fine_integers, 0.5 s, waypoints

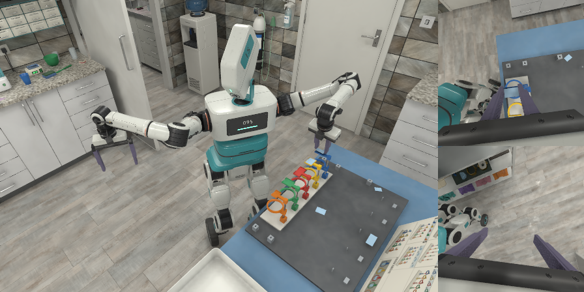R 170 -603 235, 0 0 -100, 0 -100 0, 128. L 302 319 183, -19 22 -96, 86 50 -6, 39. Base. Camera 1174 -387 1079, -75 18 -64, 27 96 -5
17040,-60350,23485,31415,1,0,12800,30193,31870,18342,-14341,-24693,-1379,3884,0,0,0

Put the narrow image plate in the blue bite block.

17052,-60372,23468,31416,2,0,12800,30253,31814,17965,-13729,-23705,-2162,16,1,-3,0
